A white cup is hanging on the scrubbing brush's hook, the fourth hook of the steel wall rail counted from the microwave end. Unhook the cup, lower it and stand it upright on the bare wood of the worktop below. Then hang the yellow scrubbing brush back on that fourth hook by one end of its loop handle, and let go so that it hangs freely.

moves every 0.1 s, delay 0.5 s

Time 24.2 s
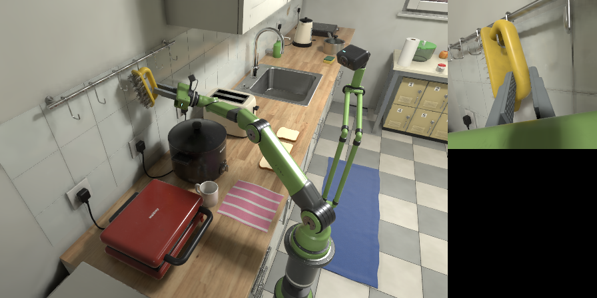C539 R428620498408463490494487599023

hold
hold
hold
R501501500
R507504501
R516507502500500500509
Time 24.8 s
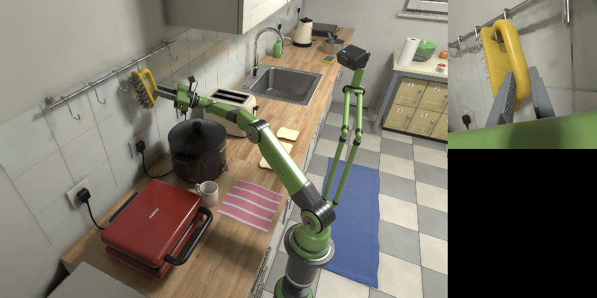C539 R428621498408463490494487599023

R528511503
R537514504500500500527
R545518505
R547519504500500500525
R542518504
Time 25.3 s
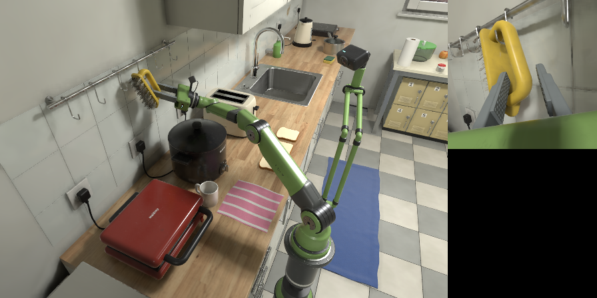C539 R429622498408463489494487599044

R532513503
R518508502
hold
hold
hold
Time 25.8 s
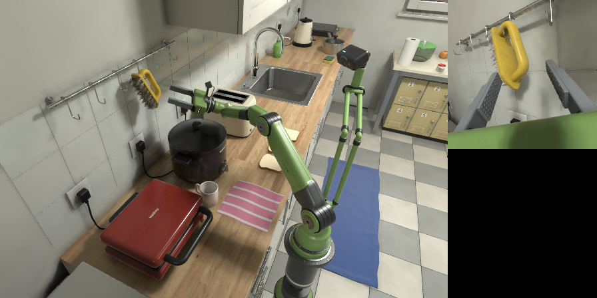C539 R446628500408463490494487599080

hold
hold
hold
hold
hold
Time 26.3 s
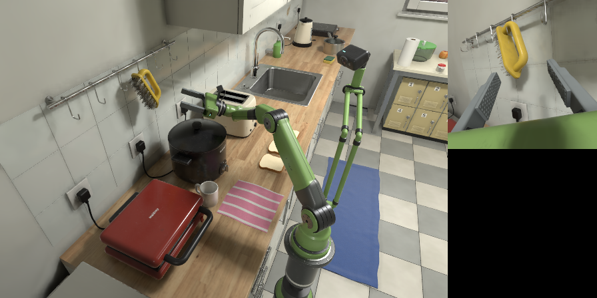C539 R455632501408463490494487599080

hold
hold
hold
hold
hold
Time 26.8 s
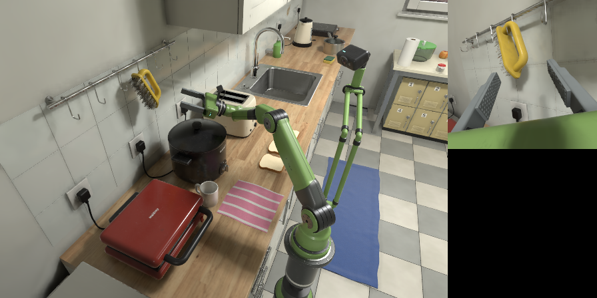C539 R455632501408463489494487599080

hold
hold
hold
hold
hold
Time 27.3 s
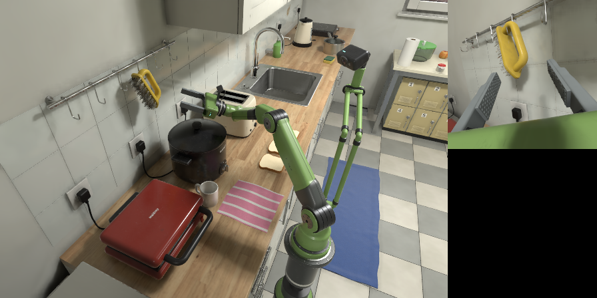C539 R455632501408463489494487599080

done
